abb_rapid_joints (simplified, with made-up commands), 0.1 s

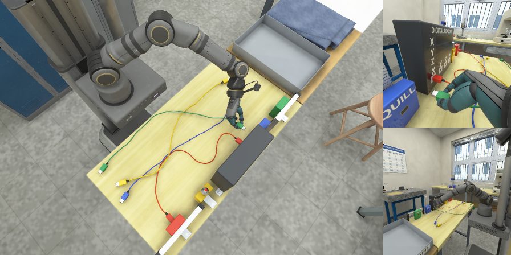R joints -61 52 -26 76 143 -63 -13, 545 236 873, 65 0 -76, 0 -100 0, 6, tips 13 26 104, 13 52 105, 5 38 53. Torso joints 497. Base. Camera 625 -160 1695, -24 29 -93, 73 68 2
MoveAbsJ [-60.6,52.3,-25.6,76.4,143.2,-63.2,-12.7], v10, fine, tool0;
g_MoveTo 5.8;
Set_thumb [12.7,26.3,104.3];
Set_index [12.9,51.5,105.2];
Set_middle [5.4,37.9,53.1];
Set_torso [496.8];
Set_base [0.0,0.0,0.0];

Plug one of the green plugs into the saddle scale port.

MoveAbsJ [-60.6,52.4,-25.6,76.2,143.2,-63.4,-12.7], v10, fine, tool0;
g_MoveTo 0.0;
Set_thumb [13.8,40.0,100.3];
Set_index [15.2,37.6,100.5];
Set_middle [5.4,37.9,53.0];
Set_base [0.0,3.3,0.0];
